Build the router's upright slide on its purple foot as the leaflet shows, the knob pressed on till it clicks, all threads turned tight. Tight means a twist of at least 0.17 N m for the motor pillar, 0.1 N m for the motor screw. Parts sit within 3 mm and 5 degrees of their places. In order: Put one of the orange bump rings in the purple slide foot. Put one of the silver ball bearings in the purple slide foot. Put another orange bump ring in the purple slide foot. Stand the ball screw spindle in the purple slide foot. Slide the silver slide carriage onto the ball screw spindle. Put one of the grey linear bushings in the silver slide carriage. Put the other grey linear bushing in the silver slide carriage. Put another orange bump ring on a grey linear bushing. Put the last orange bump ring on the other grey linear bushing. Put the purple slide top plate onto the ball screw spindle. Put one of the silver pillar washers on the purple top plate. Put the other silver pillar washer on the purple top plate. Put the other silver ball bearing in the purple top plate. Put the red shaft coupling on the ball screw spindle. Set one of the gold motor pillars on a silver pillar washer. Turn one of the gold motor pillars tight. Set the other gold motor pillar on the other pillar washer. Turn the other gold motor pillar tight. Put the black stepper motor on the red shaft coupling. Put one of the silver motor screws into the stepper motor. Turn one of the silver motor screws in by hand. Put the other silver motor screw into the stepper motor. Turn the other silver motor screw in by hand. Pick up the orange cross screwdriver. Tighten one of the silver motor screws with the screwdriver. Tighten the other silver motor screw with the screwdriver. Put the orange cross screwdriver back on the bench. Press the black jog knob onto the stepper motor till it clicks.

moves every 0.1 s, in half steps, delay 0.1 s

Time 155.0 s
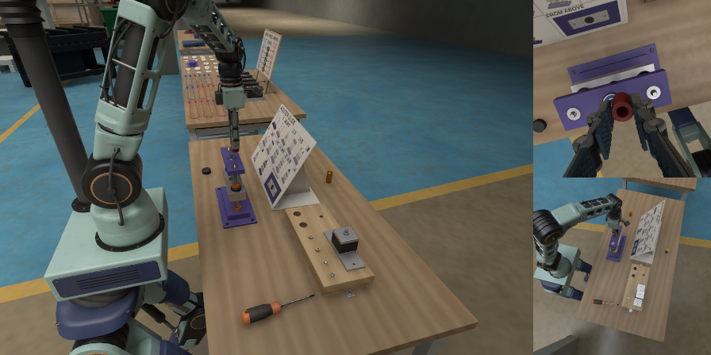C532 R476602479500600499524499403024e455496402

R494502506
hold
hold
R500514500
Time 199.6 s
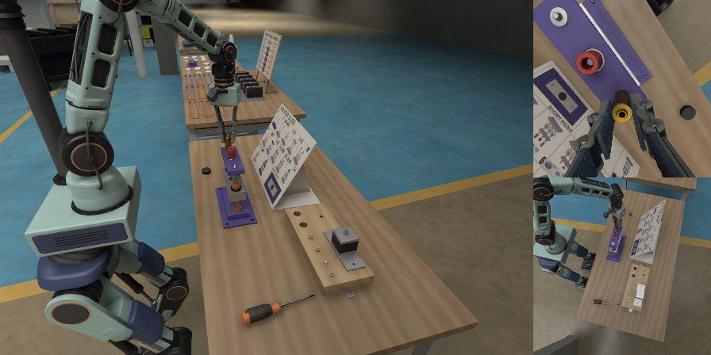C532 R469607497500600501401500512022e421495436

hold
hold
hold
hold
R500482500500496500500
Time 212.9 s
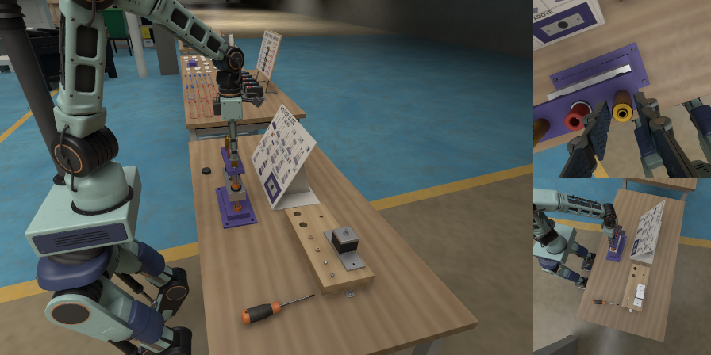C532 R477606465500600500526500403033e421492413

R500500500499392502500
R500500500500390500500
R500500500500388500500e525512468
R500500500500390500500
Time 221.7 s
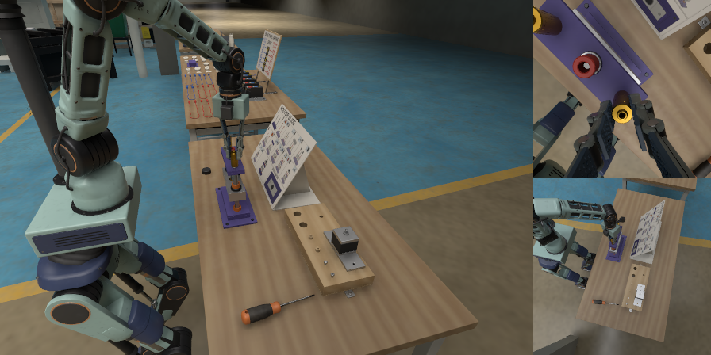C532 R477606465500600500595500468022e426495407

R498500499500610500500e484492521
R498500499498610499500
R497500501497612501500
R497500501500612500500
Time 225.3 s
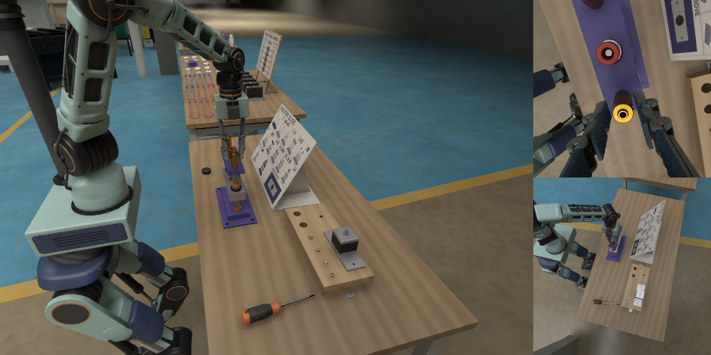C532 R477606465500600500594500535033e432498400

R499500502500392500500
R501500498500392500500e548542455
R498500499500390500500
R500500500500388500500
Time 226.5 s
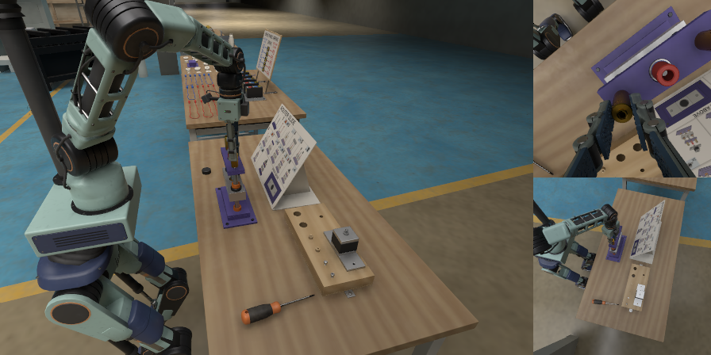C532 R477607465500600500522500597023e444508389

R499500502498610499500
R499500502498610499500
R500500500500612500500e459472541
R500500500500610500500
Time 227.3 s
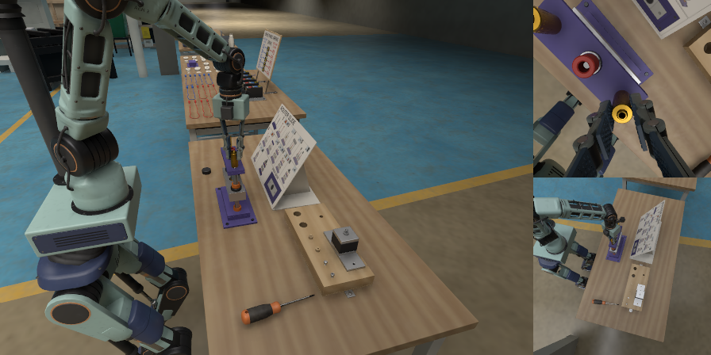C532 R477607465500600500595500469023e426494408

R497500501498612499500
R497500501498610499500
R497500501500610500500
R499500502500610500500
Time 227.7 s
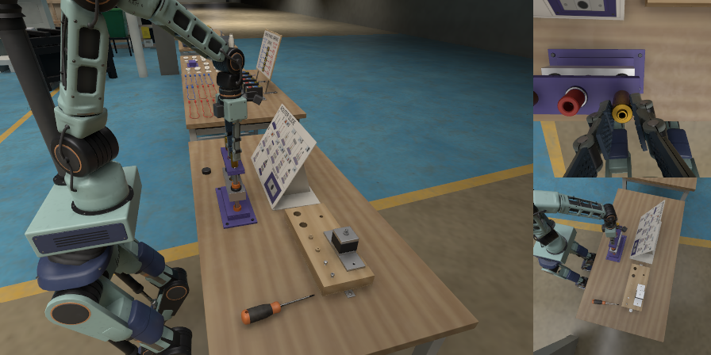C532 R477607465500600500541500409023e421493413

R500500500500612500500
R500500500500610500500
R500500500500612500500e496498507
R500500500500612500500
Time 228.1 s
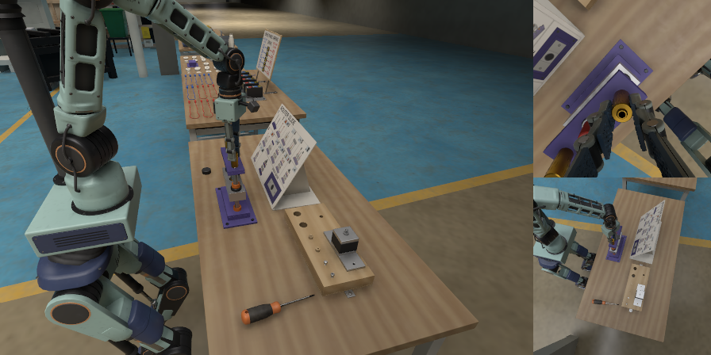C532 R477607465500600500470500405022e419492417

R500500500500610500500
R500500500500610500500
R500500500500604500500
R500500500500562500500
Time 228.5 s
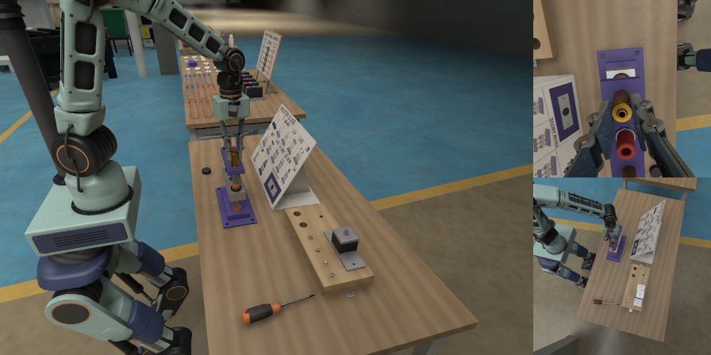C532 R477607465500600500405500468022e418492418

R498500499500522500500
hold
hold
R498500499500498500511
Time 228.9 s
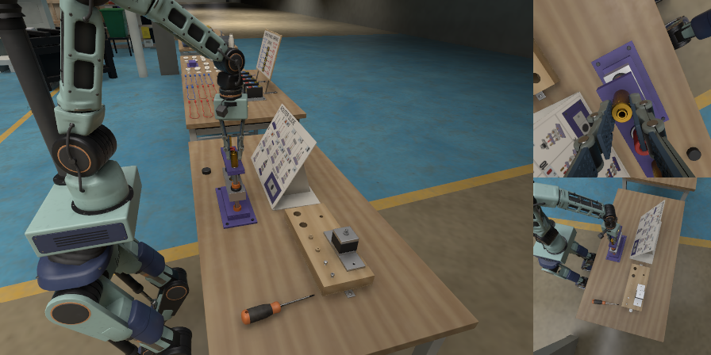C532 R477607465500600501400500496022e417491419

R498500499500490500500
R500500500500452500500
R502500501500412500500
R500500500500394500500e510502487
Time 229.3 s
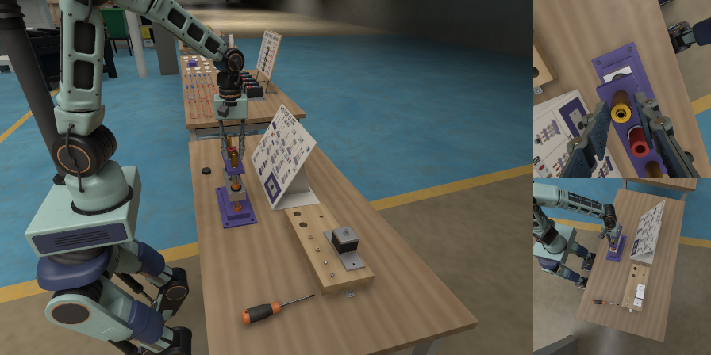C532 R477607465500600501402500481033e417491419

R500500500500390500500
R500500500500390500500
R500500500500388500500
R500500500500390500500
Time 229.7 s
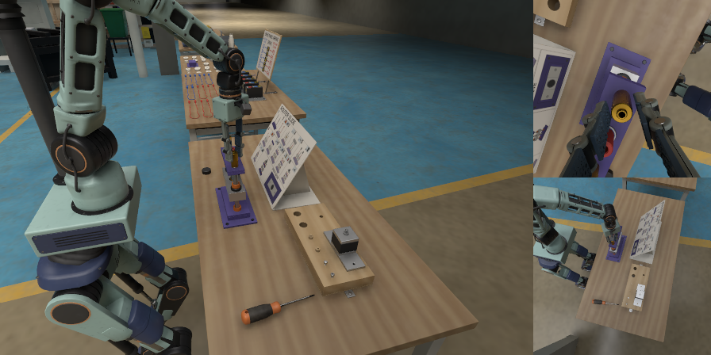C532 R477607465500600500438500422033e419492416

R500500500500390500500e511504483
R500500500500390500500
R500500500501390503500
R500500500499390502500
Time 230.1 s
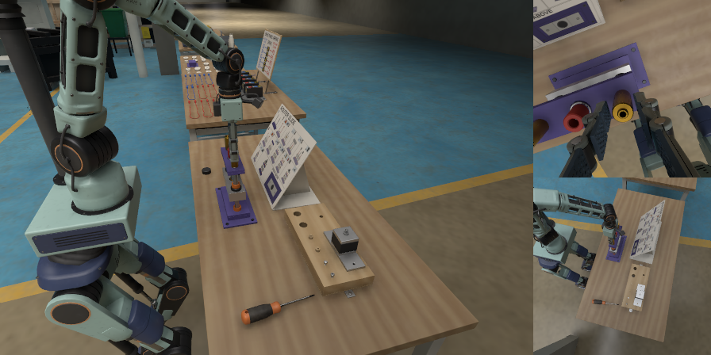C532 R477607465500600500526500403033e421492413

R502500501500388500500e517506477
R500500500500388500500
R500500500500390500500
R500500500502390501500e528514465
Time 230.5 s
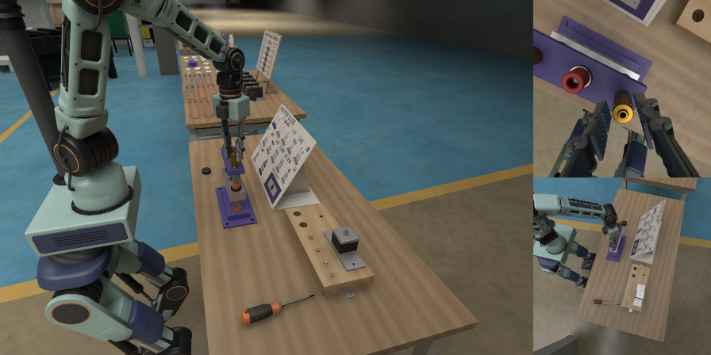C532 R477607465500600500589500454033e425494409

R498500499502390501500
R501500498500392500500
R500500500500390500500e542528457
R501500503500390500500
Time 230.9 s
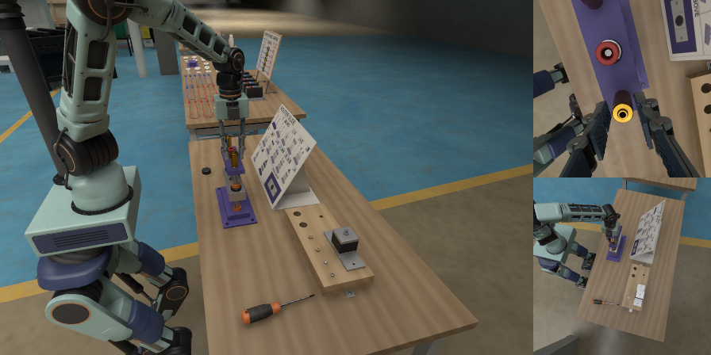C532 R477607465500600500594500534033e431497401

R501502498500388500500
R500502500500392500500
R500500500500390500500e551548457
R500500500500390500500
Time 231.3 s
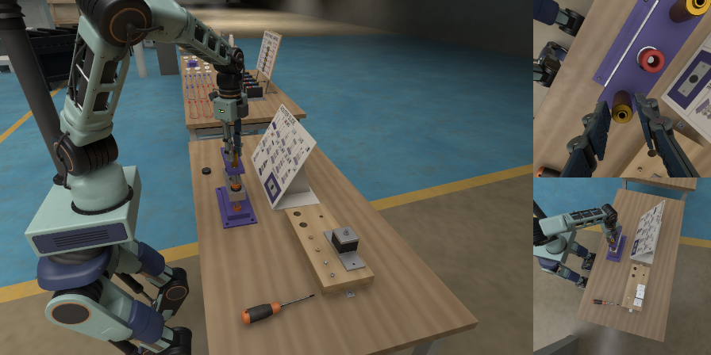C532 R477607465500600500539500592033e441505392

R500500500500396500478
R500500500500436500500
R500502500500482500500
R499502502500540500500
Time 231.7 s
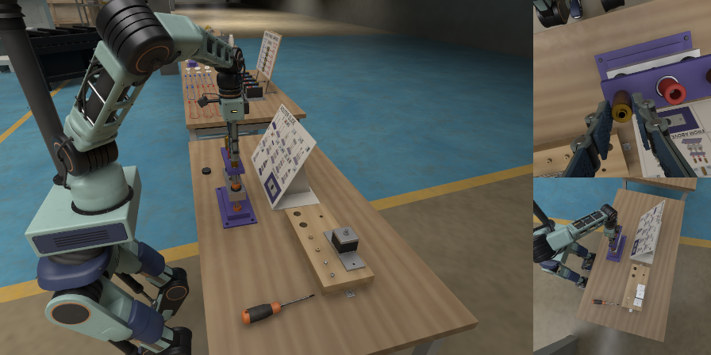C532 R477607465500600500471500596023e449514385

R499502502500588500500
R499502502500608500500
R499502502500610500500
R499502502500612500500
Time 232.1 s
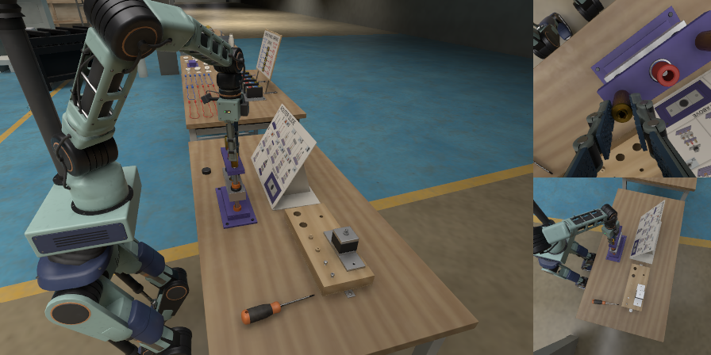C532 R477607465500600500522500598023e443507390

R500500500498612499500
R500500500500612500500e460468544
R500500500500612500500
R500500500498610499500
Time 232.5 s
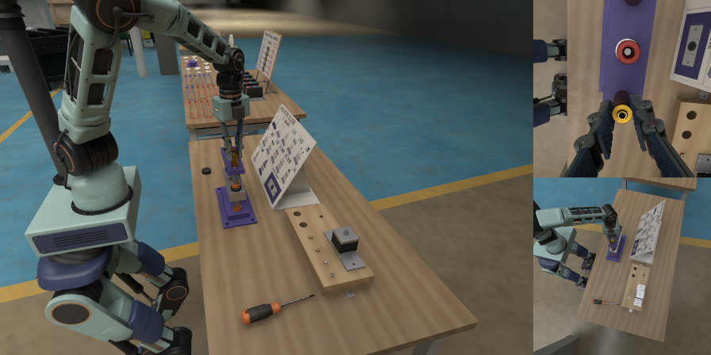C532 R477607465500600501587500549022e433499399

R500500500497610501500
R498500499499610502500
R498500499500610500500e477490526
R498500499498610499500
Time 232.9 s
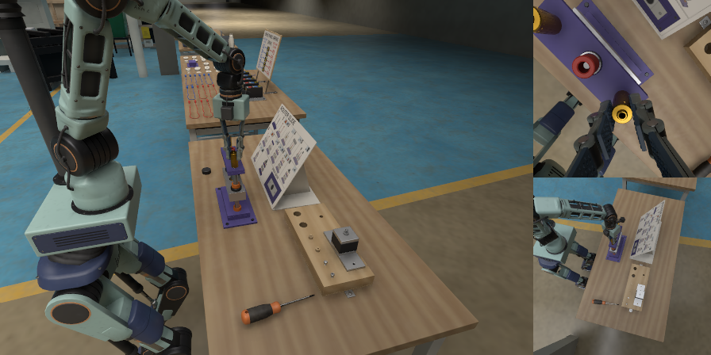C532 R477607465500600501595500469022e426494408

R498500499498610499500
R497500501498610499500
R497500501500612500500
R497500501499610502500
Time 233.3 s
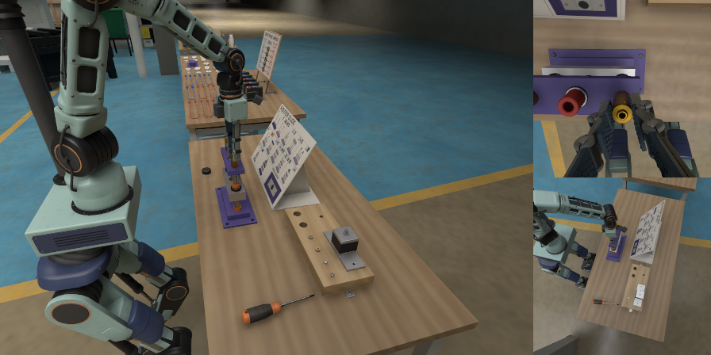C532 R477607465500600500541500409022e421493413

R497500501499608502500
R497500501500610500500e493500508
R497500501500610500500
R497500501500612500500
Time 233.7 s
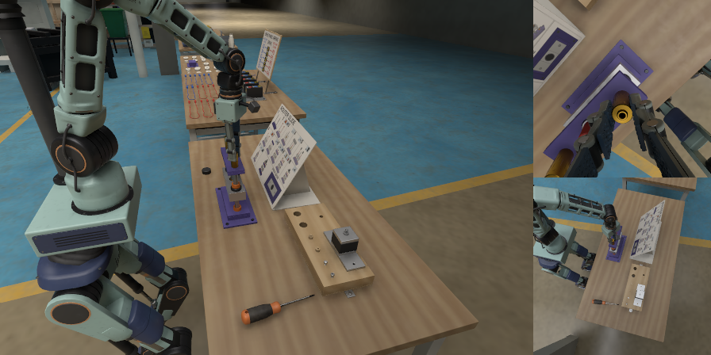C532 R477607465500600500460500408022e419492416

R497500501500612500500
R499500502500610500500
R499500502500604500500
R499500502500566500500
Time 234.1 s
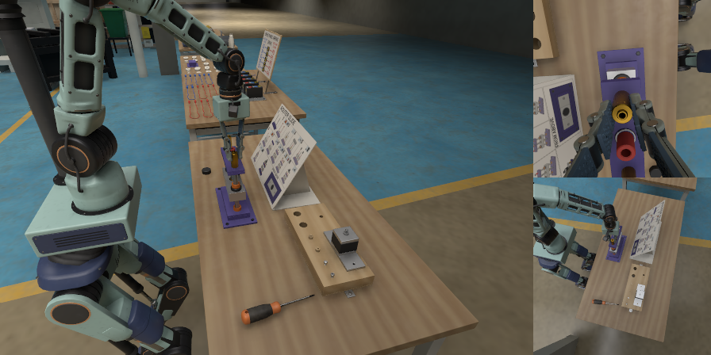C532 R477607465500600500406500467022e417492418

hold
hold
R499500502500500500500
hold
R499500502500504500500
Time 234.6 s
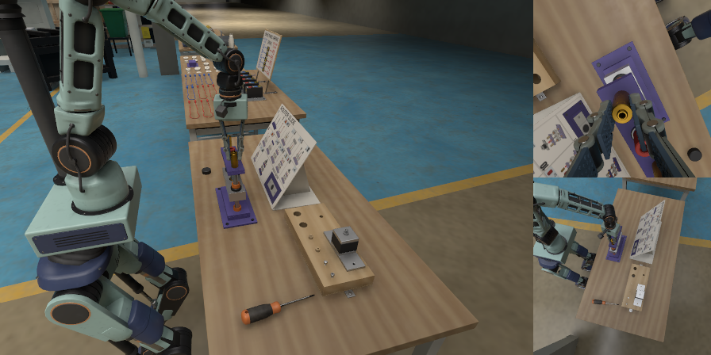C532 R477607465500600500400500496022e417492419

R499500502500522500500
R499500502500540500500
R499500502500530500500
hold
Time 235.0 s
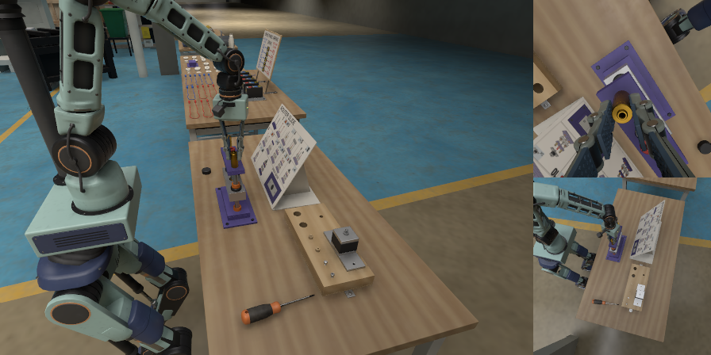C532 R477607465500600500401500512022e417491419

hold
R499500502500502500511
hold
hold
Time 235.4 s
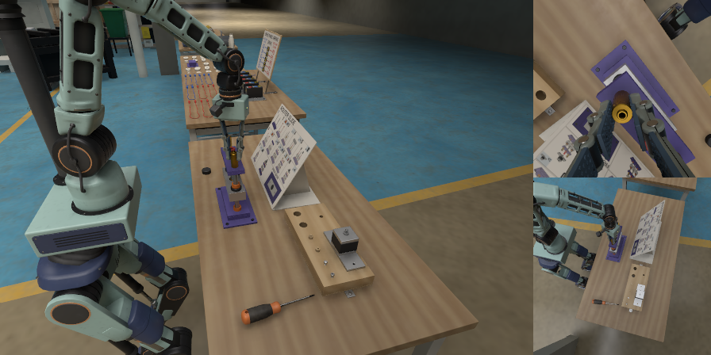C532 R477607465500600500401500517023e417491420

hold
hold
hold
R500480500500496500500
R503460499500492500500
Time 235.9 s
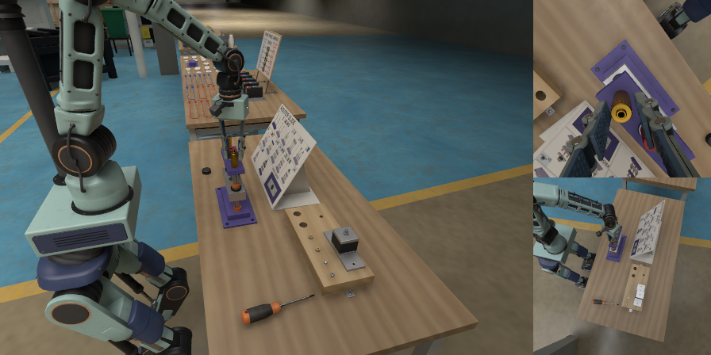C532 R477607465500600500401500517033e417491420

R506442497500486500500
R512438491499480502500
R525452484499478502500
R539472476500476500500
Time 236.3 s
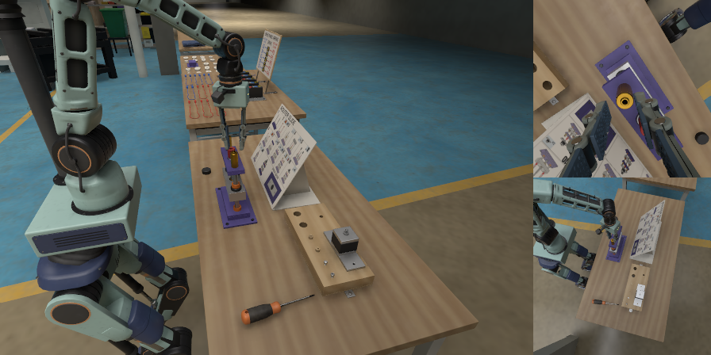C532 R478597465501600501400500509033e411490419

R556502465500468500500
R570526456500458500500e563514482
R583540450499450502500
R587544446500444500540
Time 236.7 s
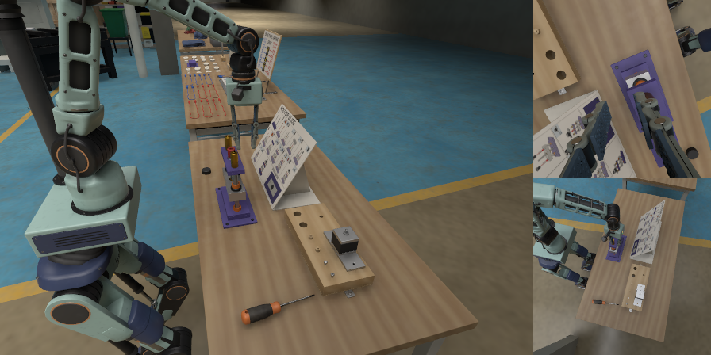C532 R489595457500600500401500483033e419492417

R585544446501438498540
R587544446501434498540
R586544447501434498500
R584544448499434497500
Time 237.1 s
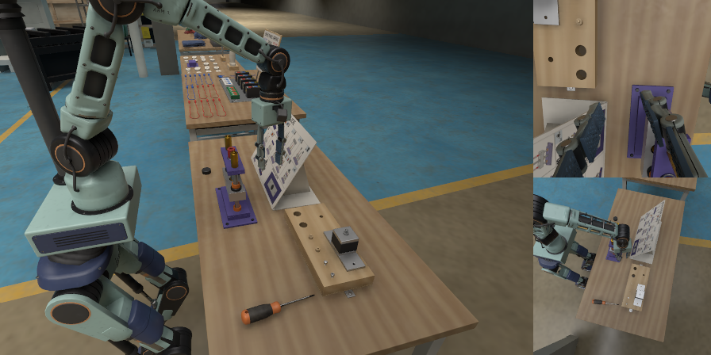C532 R508604445499600500419500441056e436499410

R584544448499434497500e570554461
R587546446499434497500
R589546447501436498500
R585542449501438498500
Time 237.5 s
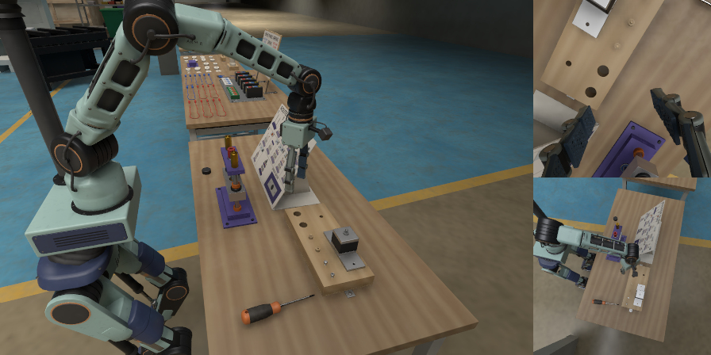C532 R527614433499600500457500410074e452511402

R586544447499442497500
R586546447499446497500
R585544449499452497500
R582542452499458497500
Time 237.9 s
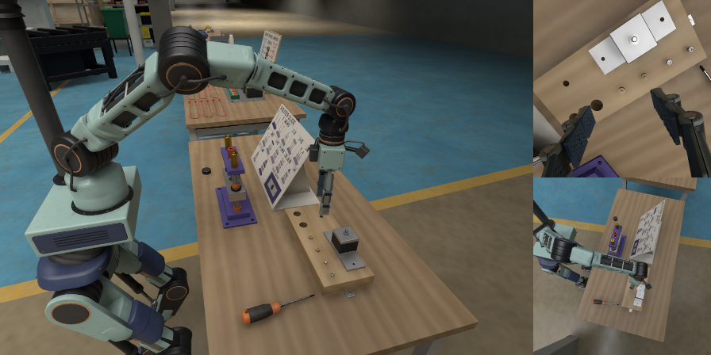C532 R545624421499600500499500400074e466527397

R565542461498468499500
R543536476498480499500
R523520488
R508506498499498497500
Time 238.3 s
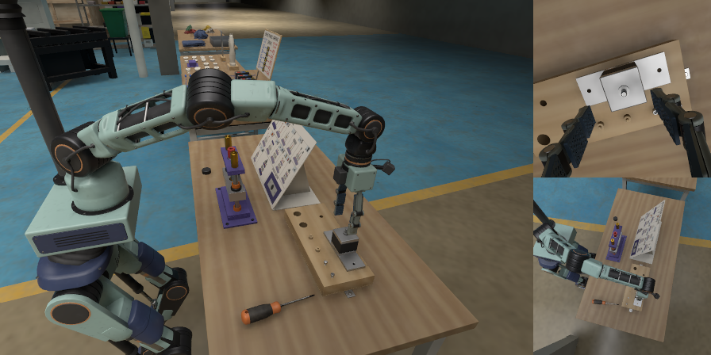C532 R559632412499600500524500403074e475544397

hold
hold
R500520500
R502542501501500498500
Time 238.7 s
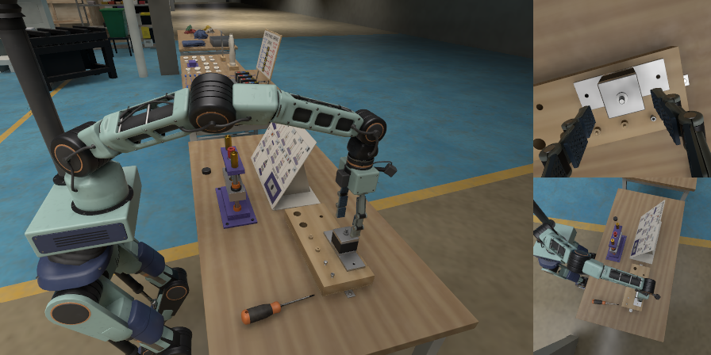C532 R560633412500600500524500403074e475545397

R502556501e506524490
R500552500e506524490
R500544500
R502532501
